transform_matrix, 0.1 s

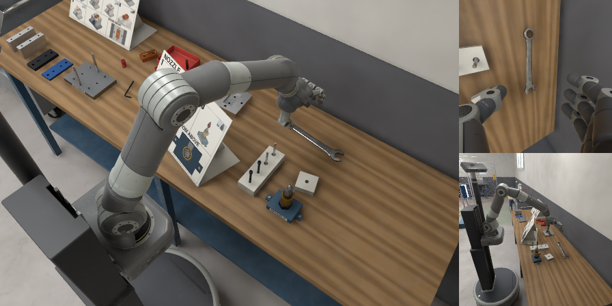R 714 -121 229, 48 -8 -88, 88 -3 48, 99, tips 0 -62 176, 30 61 178, 0 60 178, -30 60 178. Base. Camera -120 -546 1237, 43 39 -81, 68 -73 1
matrix: 0.070 0.877 0.475 0.714 0.996 -0.034 -0.083 -0.121 -0.057 0.479 -0.876 0.229; gripper: 0.099; thumb: 0.000 -0.062 0.176; index: 0.030 0.061 0.178; middle: 0.000 0.060 0.178; ring: -0.030 0.060 0.178
base: 0.000 0.000 0.000

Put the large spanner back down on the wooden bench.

matrix: 0.073 0.854 0.515 0.701 0.995 -0.029 -0.093 -0.119 -0.064 0.519 -0.852 0.243; gripper: 0.100; thumb: 0.000 -0.063 0.176; middle: 0.000 0.061 0.178; ring: -0.030 0.061 0.178
